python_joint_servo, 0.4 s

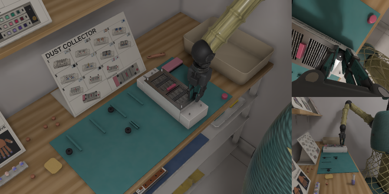R joints 134 34 28 131 -78 -44 -26, 550 -186 103, 0 0 -100, -99 -13 0, 21. Torso joints 643. Base. Camera 82 604 1124, 45 -47 -76, -73 -69 0
arm.servo_j([2.340, 0.590, 0.492, 2.283, -1.363, -0.768, -0.446])
arm.gripper.move(0.021)
torso.move(0.643)
base.move(0.000, 0.000, 0.000)

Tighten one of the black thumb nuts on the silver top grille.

arm.servo_j([2.392, 0.505, 0.416, 2.283, -1.295, -0.670, 0.385])
arm.gripper.move(0.015)
torso.move(0.642)
